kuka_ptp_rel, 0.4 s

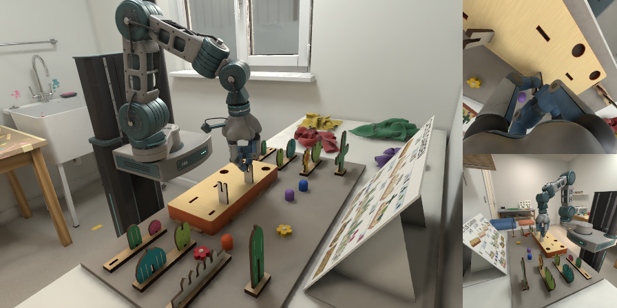R joints 55 -67 2 125 -8 51 -69, 444 -41 117, 1 9 -100, 5 99 9, 6, tips 0 -12 156, -23 0 96, 0 13 159, 16 0 126. Torso joints 548. Base. Camera 839 -701 477, -51 76 -39, 84 53 -6

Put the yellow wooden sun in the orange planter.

GRIP(18.1)
SET_thumb({thumb_x 0.0, thumb_y -1.9, thumb_z 0.8})
SET_middle({middle_x 0.0, middle_y 0.6, middle_z -1.1})
